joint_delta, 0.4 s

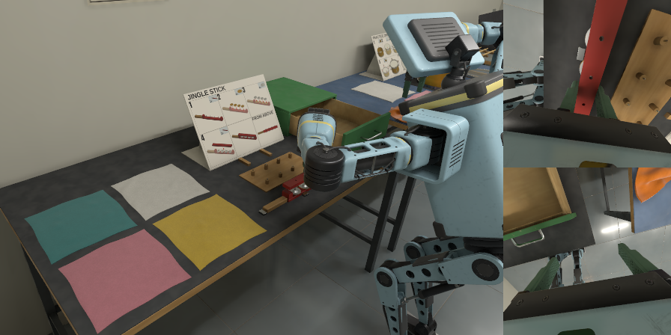R joints 14 131 35 122 128 -78 47, 394 -285 229, 0 0 -100, 0 -100 0, 110. L joints 115 78 -83 130 89 -91 -35, 386 348 60, 0 0 -100, 100 5 0, 31. Torso joints 339. Base. Camera -328 1261 749, 64 -57 -51, -65 -76 3

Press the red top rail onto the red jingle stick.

L493500496499492507499470
